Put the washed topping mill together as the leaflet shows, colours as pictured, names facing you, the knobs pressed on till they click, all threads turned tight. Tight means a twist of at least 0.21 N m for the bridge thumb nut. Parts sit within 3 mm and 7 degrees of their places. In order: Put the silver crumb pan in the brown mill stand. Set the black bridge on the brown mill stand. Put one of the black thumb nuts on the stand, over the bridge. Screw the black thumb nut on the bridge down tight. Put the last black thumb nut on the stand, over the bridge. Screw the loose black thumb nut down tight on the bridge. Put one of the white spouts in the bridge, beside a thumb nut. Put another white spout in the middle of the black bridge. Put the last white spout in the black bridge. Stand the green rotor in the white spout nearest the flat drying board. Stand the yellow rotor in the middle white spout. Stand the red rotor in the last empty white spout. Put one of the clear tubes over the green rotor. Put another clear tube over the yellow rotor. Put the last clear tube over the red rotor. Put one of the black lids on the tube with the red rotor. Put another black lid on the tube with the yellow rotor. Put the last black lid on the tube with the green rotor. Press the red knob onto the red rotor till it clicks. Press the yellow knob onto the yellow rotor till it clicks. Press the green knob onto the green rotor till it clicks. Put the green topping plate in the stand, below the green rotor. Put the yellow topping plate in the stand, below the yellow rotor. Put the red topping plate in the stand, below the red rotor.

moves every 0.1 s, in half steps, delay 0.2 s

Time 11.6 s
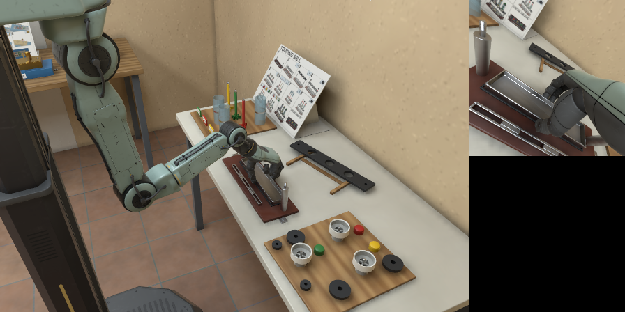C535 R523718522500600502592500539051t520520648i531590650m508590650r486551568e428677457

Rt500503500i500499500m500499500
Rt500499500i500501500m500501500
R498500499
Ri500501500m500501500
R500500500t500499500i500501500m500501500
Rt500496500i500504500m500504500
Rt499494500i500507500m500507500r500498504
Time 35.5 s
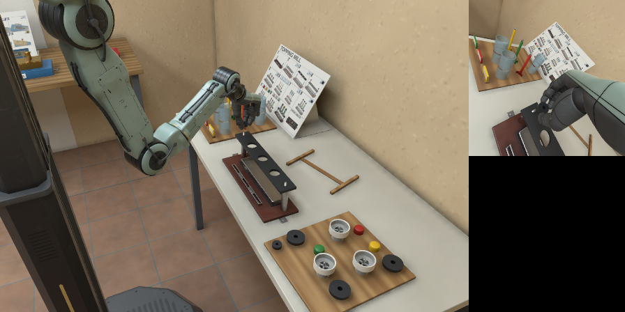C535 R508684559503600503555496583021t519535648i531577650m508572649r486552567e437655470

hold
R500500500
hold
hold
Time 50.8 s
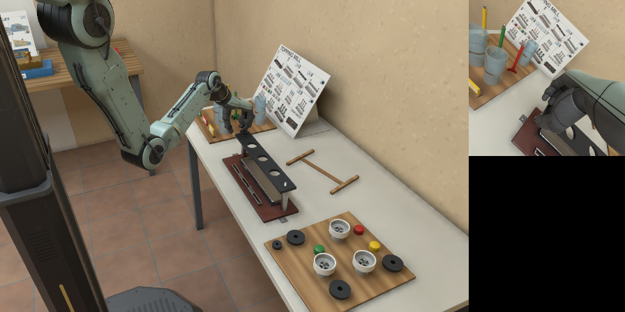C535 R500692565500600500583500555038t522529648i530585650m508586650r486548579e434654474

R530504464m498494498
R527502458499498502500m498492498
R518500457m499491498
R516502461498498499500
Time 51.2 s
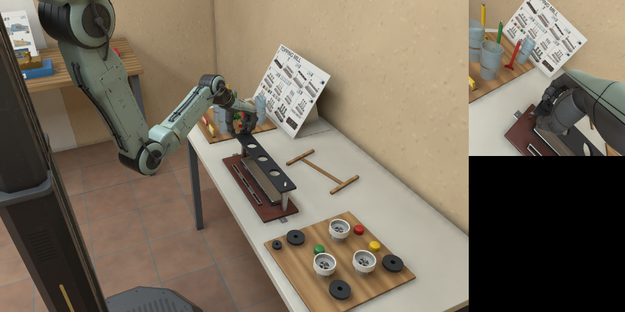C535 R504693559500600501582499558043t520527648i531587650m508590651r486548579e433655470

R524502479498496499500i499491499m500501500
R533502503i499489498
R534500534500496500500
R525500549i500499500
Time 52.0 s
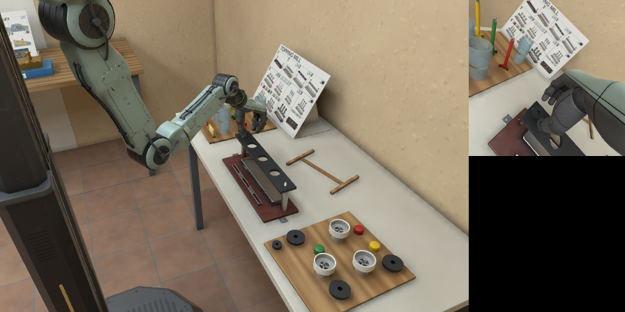C535 R512693561500600500578500562042t515524648i530585650m508585649r486548579e438654474

R487500530500496500500t507504500
R490500529501496498500t507506500
R471500513503496499500t505508500
R449500496502496501500t502508500
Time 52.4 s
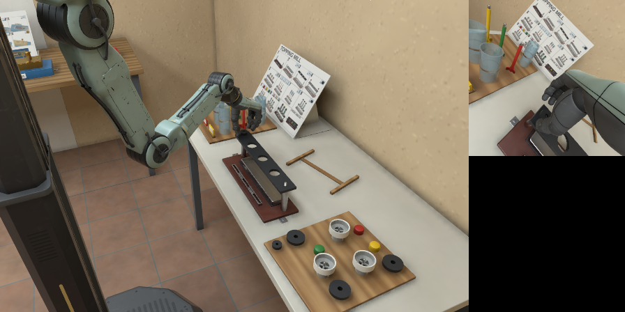C535 R508693566500600499577500564045t520522649i530586650m508585649r486548579e438653475

R459500490t498501500
Rt497498500
R500500500
hold
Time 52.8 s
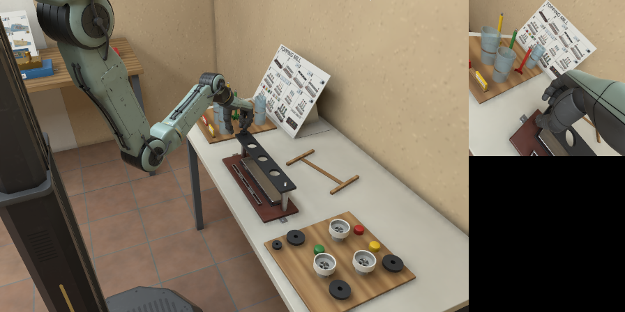C535 R501693566500600500575499566038t522529649i530586650m508585649r486548579e434655473

hold
hold
hold
R498500499
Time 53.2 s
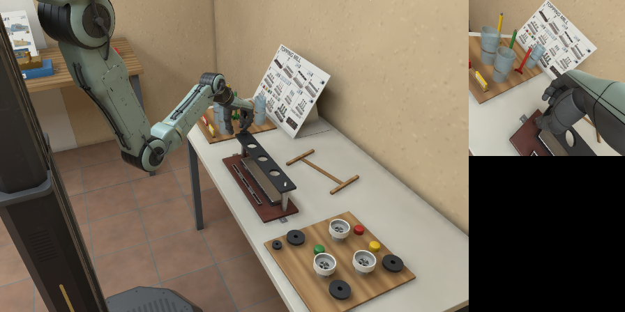C535 R501693566500600500575500566040t520527649i530586650m508585649r486548579e434655473

R500500500
hold
hold
hold
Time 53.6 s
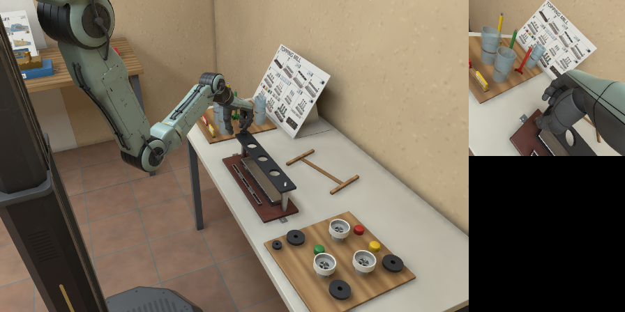C535 R501693566500600500575500566040t520527649i530586650m508585649r486548579e434655473

R492498486500498500500
R488498472
R503500472500496500500
R524500475m500497500
R535502467498498499500m499494499
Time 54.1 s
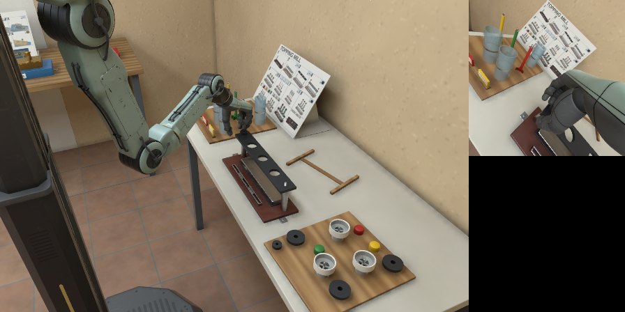C535 R499692563500600500574500567041t520527649i530586650m508589650r486548579e433655470

R534502462498498499500m499491498
R526502460499498502500m499490498
R522502462499498502500i499495499
R525502482498496499500i499490499m500500501
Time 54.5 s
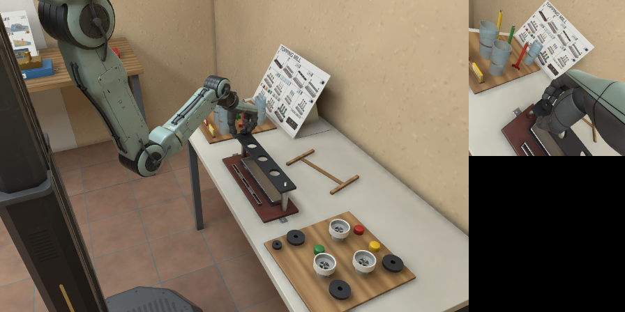C535 R505692558501600501572499569043t520527649i532590651m508588650r486548579e434655468

R530502508498496499500i499489499m500503501
R529500538i499493499
R517500554500498500500i500499500
R496500539500496500500i500502500
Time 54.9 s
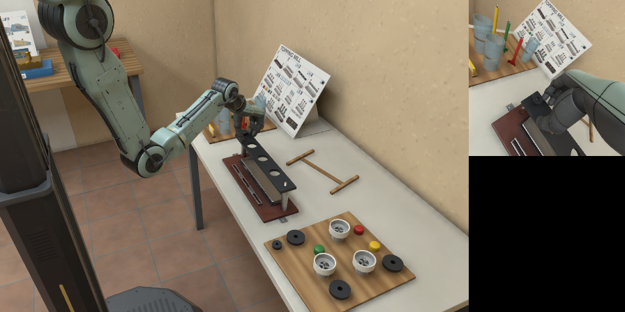C535 R511693555500600500570500571039t520527649i531585650m508584650r486548579e436655469

R479500516500496500500
R472498512503496499500i500502500
R476498518503496499500t505502500
R485500526500496500500t506503500
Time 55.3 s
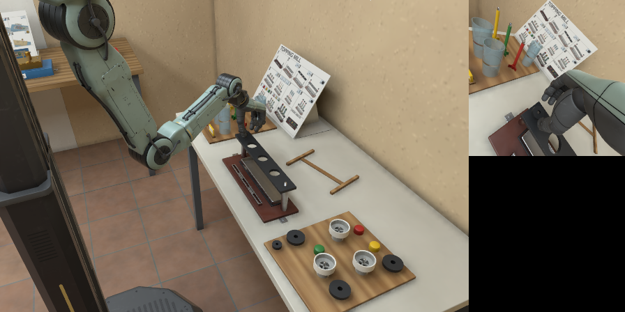C535 R511693562500600499569501573042t515525649i531584650m508586650r486548579e439653474

R486500529500496500500t506505500
R468500511t506507499
R450500487500498500500t503507499
R455500469500496500500t499501500
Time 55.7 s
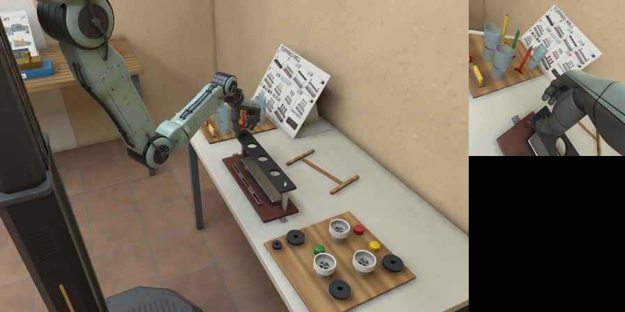C535 R507693567500600500566500575044t520523649i531585650m508586650r486548579e439653475

R478498466502496501500t497499500
R508500475502496501500t497498500
R530504480499496502500m500497499
R541504473497498501500m499495498
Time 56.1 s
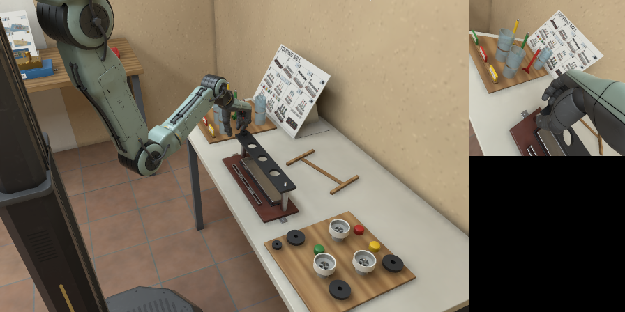C535 R499692562500600500564499577040t521528649i531585650m508588651r486548579e433656469

R542502464498498499500m498493498
R535500460500498500500m498491497
R528500463498498499500m499493498
R529502487497498501500i498491499m500499500
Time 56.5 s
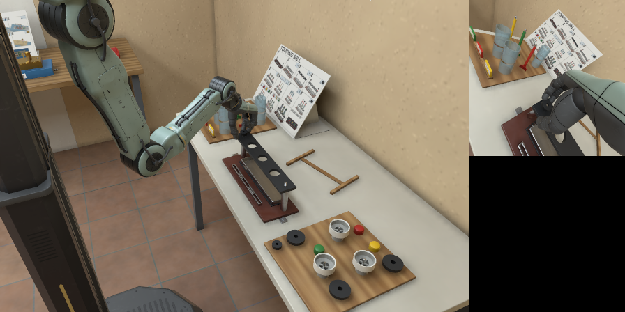C535 R505693558500600501561500579043t520527648i532589650m509589650r486548579e435655468

R530502513499498502500i498489499m500502501
R522500541500496500500i499492499
R508500553i500499500
R490500536500496500500i501502500
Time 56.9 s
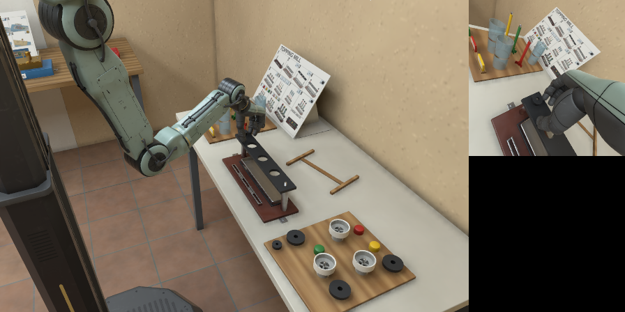C535 R511693555500600500560500580039t520527648i531587650m508583649r486548579e438655469

R479498513
R472498509501496498500i500502500
R473500514t505502500
R480500523502498501500t506504500
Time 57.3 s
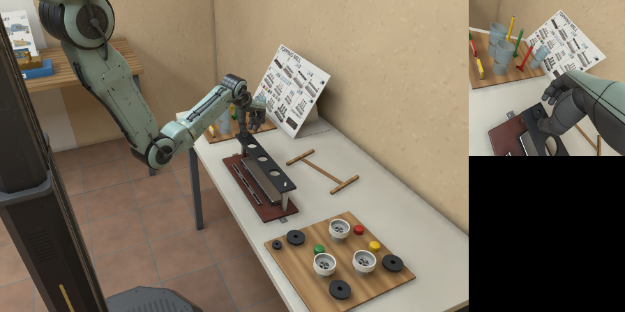C535 R511693563500600499557501582041t515525648i531585650m508585649r486548579e441653474

R485500526502496501500t506505500
R487500506t505507500
R485500482t502507500
R489500480t499502500
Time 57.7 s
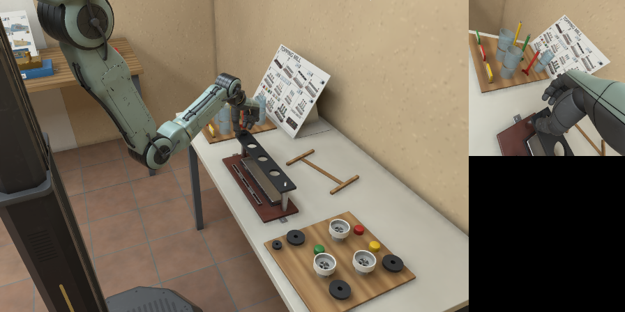C535 R506693567500600500555500584043t520523649i531585650m508585649r486548579e439653474

Rt498499500
Rt497498500
R501500503t498498500
hold
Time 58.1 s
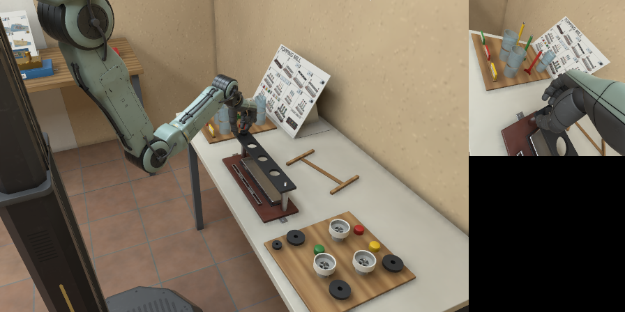C535 R504693564500600500555500584038t521529649i531585650m508585649r486548579e437654472

hold
R508498491
R516500484t500502500i500499500m500499500
R515502486t500503500i500499500
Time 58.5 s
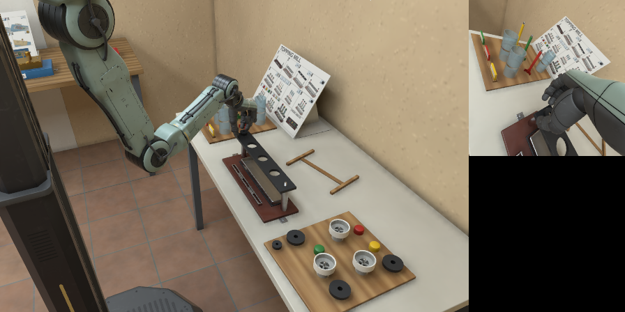C535 R504693564500600500555500584040t520527649i531585650m508585649r486548579e437654472

R510500492t500508499i500497500m500497500r500500498
R505500496t500501500i500501500m500501500r500500501
Rt500499500i500499500m501500500r500500501
Rr500500501
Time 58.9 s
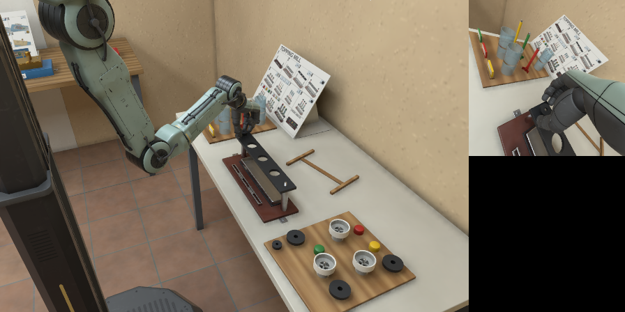C535 R507693561500600500554500584035t520530649i531584650m508584649r486548579e438654471

Rt500501500m500499500
Rt500504500i500496500m500496500
hold
Rt500504500i500496500m500496500
Rt500499500i500496500m500496500
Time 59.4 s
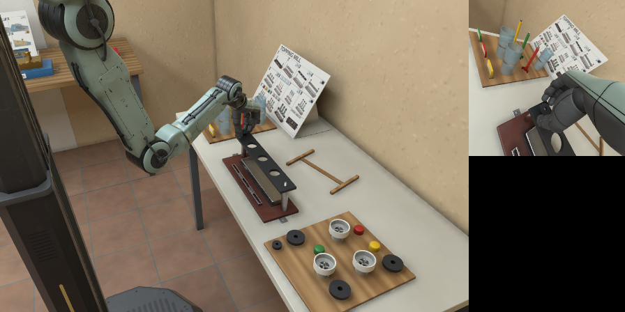C535 R507693561500600500555500584033t520531649i530583650m508583649r486548580e438654471

Ri500496500m500496500
Ri500496500m500496500
Ri500496500m500496500
Ri500496500m500496500
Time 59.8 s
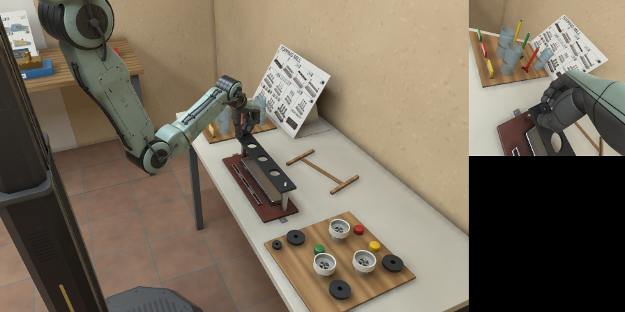C535 R507693561500600500555500584027t520532649i530578650m508578649r486548580e438654471

Ri500501500m500501500
Rt501512497i499495498m499496498r500500498
Rt502525493i498490496m499490495r500500496
Rt503532489i498485495m499485494
Ri498485495r500500496
Rt503530489i498484495r500500497
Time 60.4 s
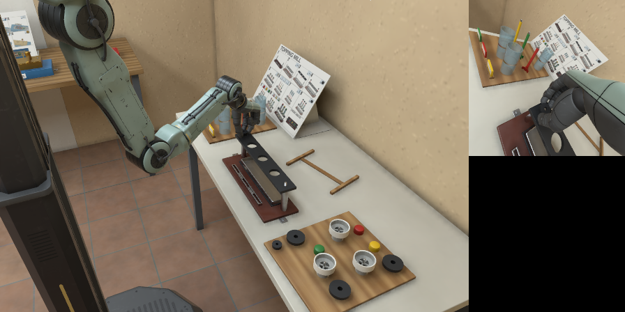C535 R507693561500600500555500584021t520534648i530575649m508575649r486548578e438654471

Rm499486494r500500497
R500498500500502500500r500501497
R500498500500514500500r500501497
R502498501500526500500
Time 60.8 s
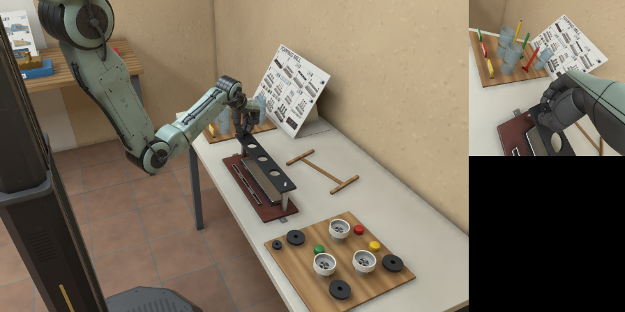C535 R507693561500600500555500584020t520535648i531574650m507574649r486548573e438654471

R503498499498532499500m500486494r500501497
R501498498498534499500
R501498498500534500500
R503498499500532500500t507530489m500485493r500501498
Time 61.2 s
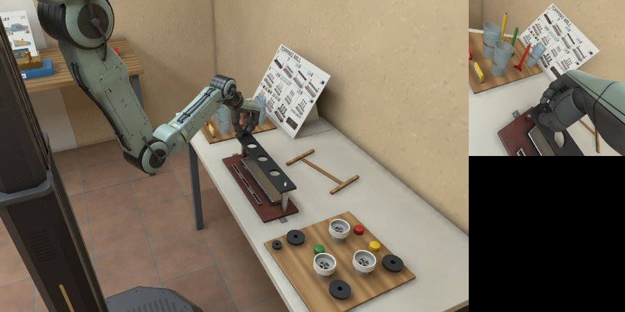C535 R507693561500600500570500572020t517535648i531573649m507574649r486550570e437654471

R501498498500520500500
hold
R501498498498502499500
hold
